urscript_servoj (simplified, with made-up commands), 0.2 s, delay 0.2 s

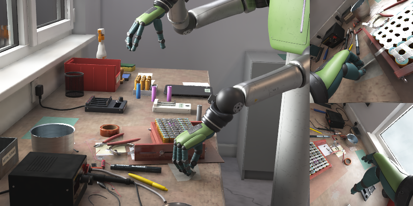R joints 65 23 -48 90 35 -93 44, 653 -114 287, 0 0 -100, 100 0 0, 96, tips 15 -12 123, 21 106 124, 4 106 125, -13 107 122, -28 104 102. L joints 59 21 -52 30 71 -43 -29, 747 279 14, -1 0 -100, -92 39 1, 0, tips 15 -38 124, 21 -52 125, 4 -52 125, -13 -49 122, -28 -50 110. Camera 1429 1231 529, -50 -82 -27, -86 51 3
right: servoj([1.1287, 0.4026, -0.8453, 1.5750, 0.6169, -1.6226, 0.7628])
right: rq_move(0)
right: set_thumb([0.015, -0.012, 0.123])
right: set_index([0.021, 0.106, 0.124])
right: set_middle([0.004, 0.106, 0.125])
right: set_ring([-0.013, 0.107, 0.122])
right: set_little([-0.028, 0.104, 0.102])
left: servoj([1.0222, 0.3659, -0.9036, 0.5203, 1.2478, -0.7522, -0.5020])
left: rq_move(255)
left: set_thumb([0.015, -0.038, 0.124])
left: set_index([0.021, -0.052, 0.125])
left: set_middle([0.004, -0.052, 0.125])
left: set_ring([-0.013, -0.049, 0.122])
left: set_little([-0.028, -0.050, 0.110])

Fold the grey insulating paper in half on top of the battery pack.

left: servoj([1.0030, 0.4513, -0.9244, 0.7052, 1.1905, -0.8105, -0.3635])
left: set_thumb([0.016, -0.045, 0.122])
left: set_index([0.021, -0.049, 0.124])
left: set_middle([0.004, -0.050, 0.124])
left: set_ring([-0.012, -0.048, 0.122])
left: set_little([-0.028, -0.049, 0.110])
